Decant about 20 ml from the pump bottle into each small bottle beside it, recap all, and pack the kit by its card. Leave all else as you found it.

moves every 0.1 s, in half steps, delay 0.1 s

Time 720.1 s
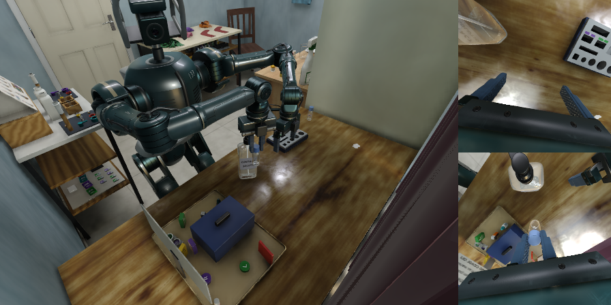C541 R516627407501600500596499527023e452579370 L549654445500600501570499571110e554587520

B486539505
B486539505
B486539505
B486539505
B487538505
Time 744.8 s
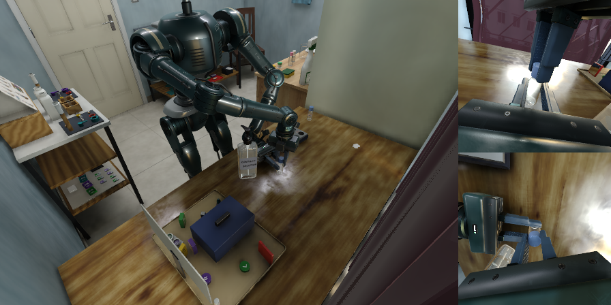C541 R544669433501600501595500468023e476585417 L544676430557514419418500443026e545616518

R500500500500396500500
R500500500501396503500
R500500500501396503500
R500500500500396500500
R500500500500396500500
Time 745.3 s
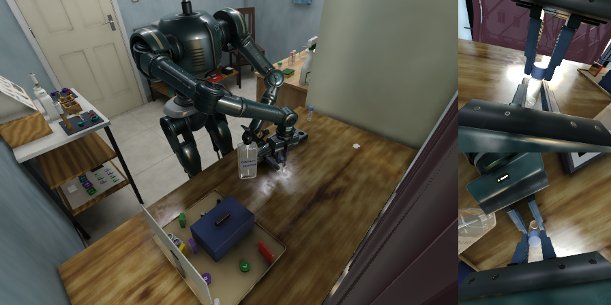C541 R544669433500600501582499558023e476585417 L545676430557514419418500443026e545616518

R500498500500394500500
R499498502500402500500
R500492500500436500500
R500484500
R500480500
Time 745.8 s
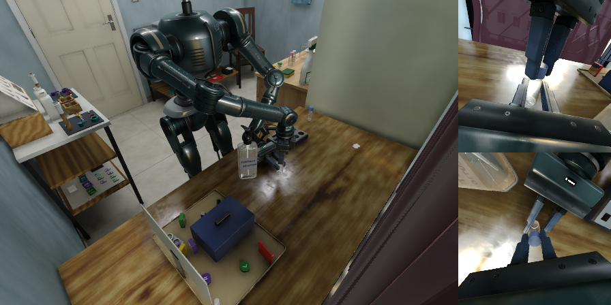C541 R544668433500600501520499598023e476584416 L544676430557514419418500443026e545616518

R498480499500500500500
hold
R501496498
hold
hold
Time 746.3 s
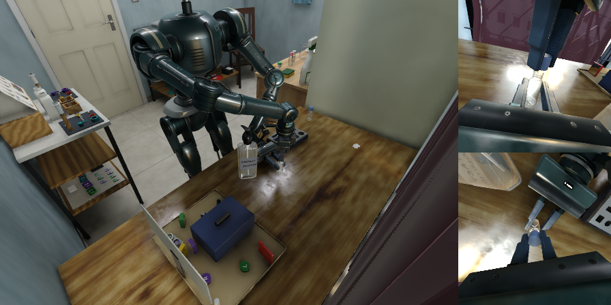C541 R544665433500600501520499598023e476583415 L545676430557514419418500443026e545616518

R499468502
R500436500e495456485
R498412495
R494416493502506501500 L500500500
R493444491500538500500 L502494494
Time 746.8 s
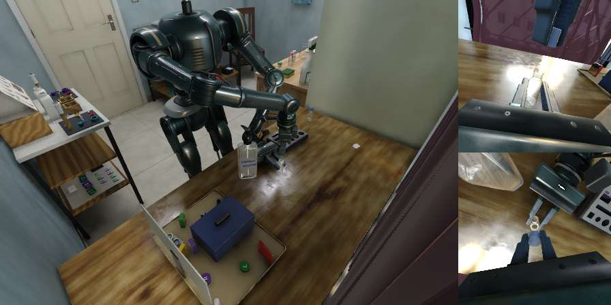C541 R544649432501600501521499598023e474573412 L545676430557514419418500443026e545616518

R492476488500572500500 L507486488
R490498488500588500500 L516486476
R490502486500592500500 L522492465
R489506483500592500500 L521498461
R487508482500592500500 L519502467
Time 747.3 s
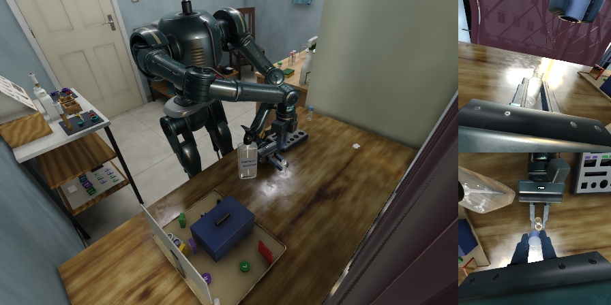C541 R541646428501600501582499558023e471571409 L548674423557514419418500443026e544615515

R486510482498592499500 L512510481
R486510482498592499500e489496489 L504514491
R487508482499592497500e489494489 L501512498e492502493
R487508482501592498500e488496491 L502504501500500500520e493496495
R487506482501592498500
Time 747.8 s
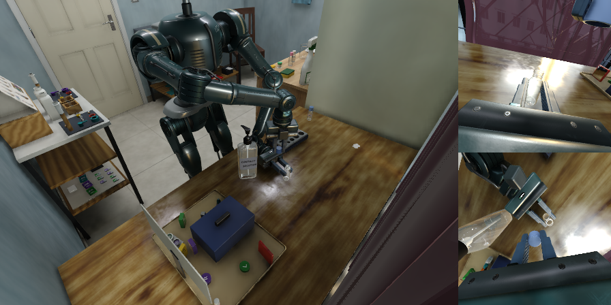C541 R538648424501600500599499487023e468570406 L550676421557514419418500443026e542615513

R485512484500594500500 L494500504
R487508484498592499500 L482488525
R486510482498592499500 L470472544
R487508482500592500500 L472444539
R487508482500592500500 L484418520
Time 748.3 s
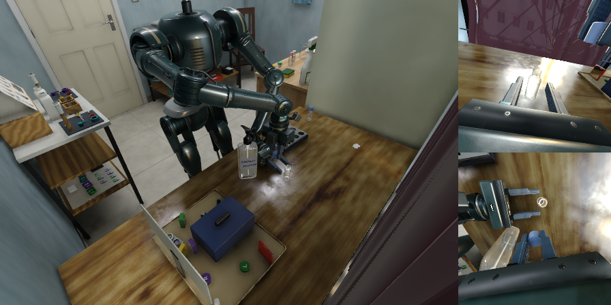C541 R534651419501600499550499414023e465571404 L545671427557514419418500443046e548613518

R486508482498592499500 L495404507e550448510
R486510482498592499500 L499400502e545444506
R487508482499594497500 L500400500e540444507
R487508482501594498500 L500400500
R487508484500592500500 L502404505
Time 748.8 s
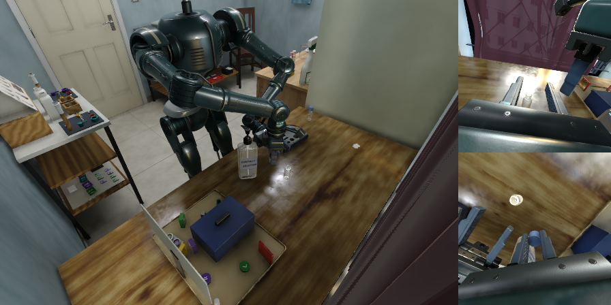C541 R531653415500600499478499403023e462572402 L545648428557514419418500443046e559600520

R487508484500592500500e493496495 L508410514500500500503
R487508484498592499500 L524454550500494500500
R487508482498592499500 L538504585498490499500
R487510484500592500500 L545536607498488499500e523508575
R487510484500592500500 L548542610500488500500e518506575
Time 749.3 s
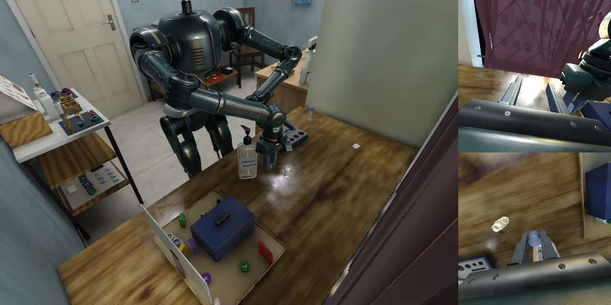C541 R528656411499600499413499451023e459572400 L550636441560514421421500439049e566594533

R489510485498592499500 L549544608500486500500e515506579
R490512486498592499500 L549544607500486500504e509508578
R490514488498592499500 L547544608500488500500e503510587
R490516488500590500500 L547544608500488500500e495516597
R490522488501580498500 L547544608500488500500e490514599
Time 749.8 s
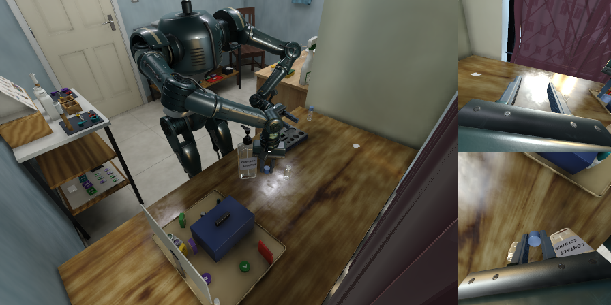C541 R525659407499600500405499532023e457573399 L563647470569514429428500431053e568596555

R489534485501568498500 L549542608500488500503e483510594
R490560488498542499500 L548544610501486498500
R493582491 L547542608501486498500
R497590497 L549544608500488500500e479496571
R499580497 L549544608500488500503
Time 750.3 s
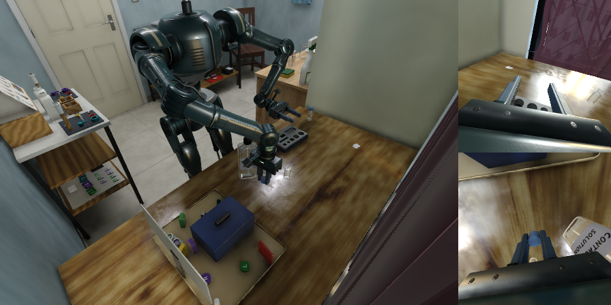C541 R522676404499600501425499566023e458582401 L576659501577514438437500422056e564597577

R500560500 L548542610500488500500
R500542500 L546542610500488500500
R502522501 L548544610500486500500
R500508500500500500513 L547544608500486500503
L542538597500488500500
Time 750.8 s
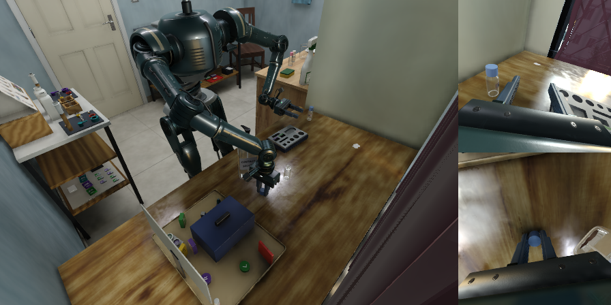C541 R523685404499600500425499566024e460589405 L587669526583514446445500416062e559596588

L533530581500490500500
L520518548
hold
hold
hold
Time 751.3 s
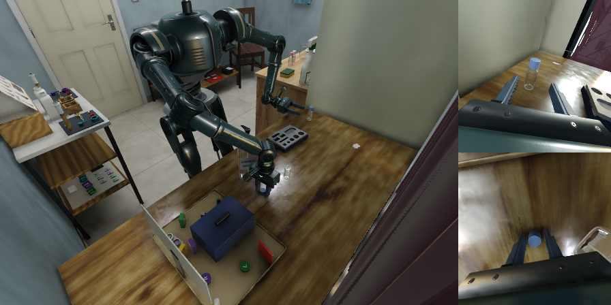C541 R522685404499600500425499566036e460589405 L593675540586514450450500414062e558596590

hold
L517502496
L535504492
L544504487
L542504480
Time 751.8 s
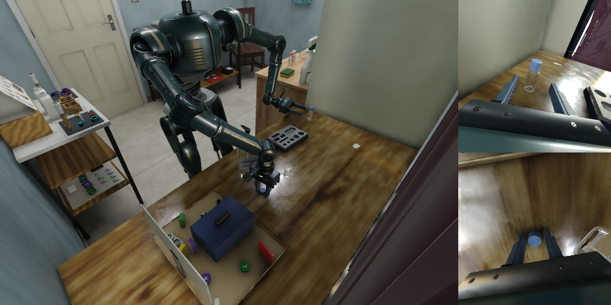C541 R522685404499600500425499566036e460589405 L598675539586514450450500414062e558596589

L541506477
L538506480
L522504487
hold
L500500500
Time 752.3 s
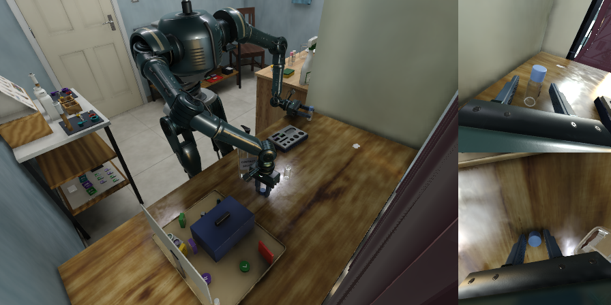C541 R523685404499600500425499566036e460589405 L606677535586514450450500414062e559598586

L500500500500500500460
L500500500500500500460
L500500500500500500460
hold
hold
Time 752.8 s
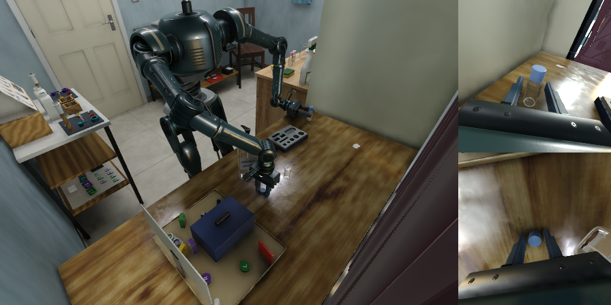C541 R522685404499600500425499566036e460589405 L606677535586514450450500414034e559598586

hold
hold
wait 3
R500464500 L494478498
R500428500 L485458490500502500500
R501402498 L454458463500516500500
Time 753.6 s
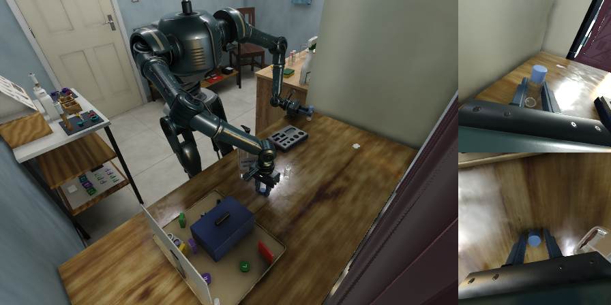C541 R523681404499600500425499566036e459584402 L605674534586514450450500413026e560594588

R500398500 L419472437500530500500
R502394501e484432481 L397482422500538500500
R499394502 L390488417501538498500
R495394502502502501500 L391490416501538498500e505512481
R483402504502502501504 L390492417500538500500e507514475
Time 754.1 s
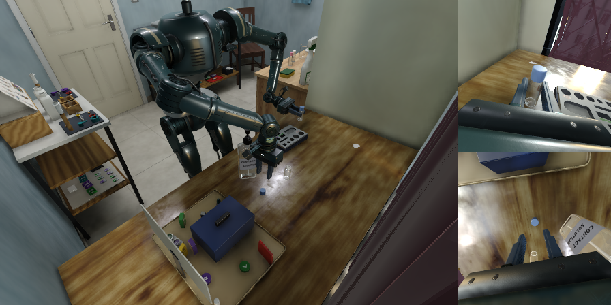C541 R522653404500600500425500566036e453567397 L583667517569514429429501430026e560594588

R444434513 L390490419500538500500e507514475
R399472523500500500503 L389492421500538500500e498522482
R373494531 L390490419500538500500e497526480
R369500534502500501503 L389492421500538500500e501526470
R369504534 L390492419500538500500e505526459
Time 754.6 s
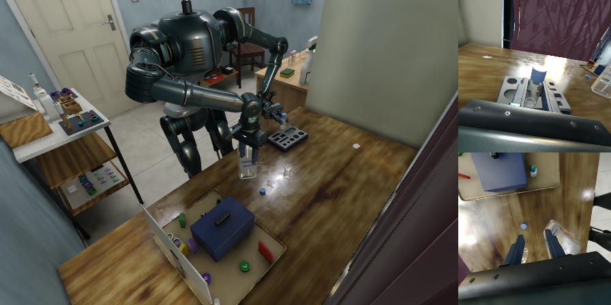C541 R501641409500600500425500566045e430559391 L554665496542514410409500458026e560600582

R372504532500500500504 L391492422500538500500e506526451
R369506535 L390494419500538500500e504528444
R374510533 L389496421500536500500e503530437
R398536527e404538517 L391496420502534501500e499532431
R428566520e437554514 L391498420502532501500e494532425
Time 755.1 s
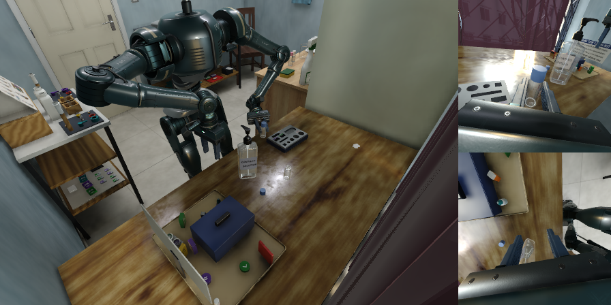C541 R468643417501600500425501567049e401563392 L525663475510514401401501490026e561608566

R462582511501498503500e479552505 L394498419500532500500e490530419
R486578503 L395500421500532500500e485528415
R498550499 L395500421500532500500e480526411
L393500421502532501500e475522409
R500502500 L395500421502532501500e471518408
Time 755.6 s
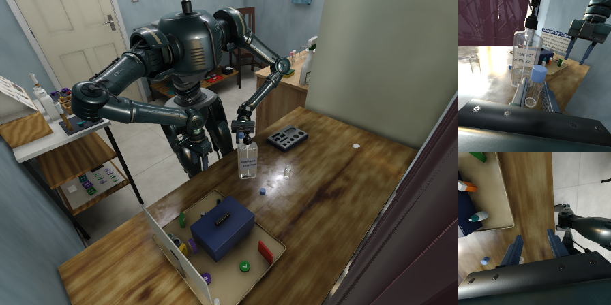C541 R462660419500600500425500566049e400571393 L497663455482513403402501518026e556615544

L395502421500532500500e464514405
L401510417500528500500e454514403
L409516412500522500500e441516407
L422526408502512501500e427520416
L429534406e414522422
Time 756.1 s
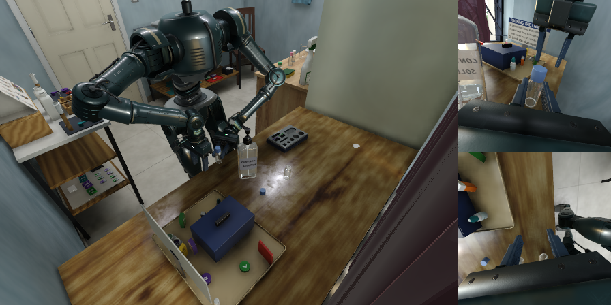C541 R461660419500600500425500566049e400571393 L471665432459513410409500542026e542620520

L443538418
R500500500 L459536433
L479536460
L491536484
L499524497
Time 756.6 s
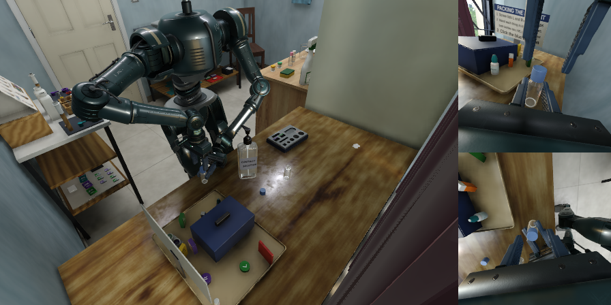C541 R461660419500600500425500566049e400571393 L459675415458514410409500542026e525623508

hold
hold
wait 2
R503512497
R507524494e504520500
R507532494 L500502500
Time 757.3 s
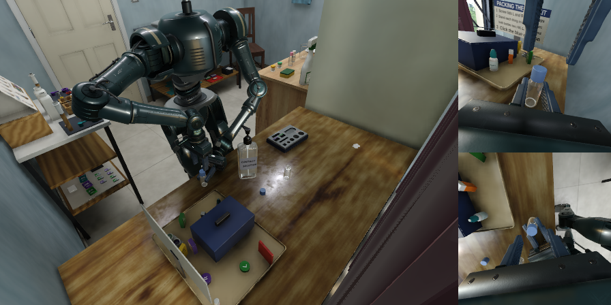C541 R462661419500600500425500566049e400573392 L459676415458514410409500542026e524624508

R503534497
R501536498
R500534500
R500520500
hold
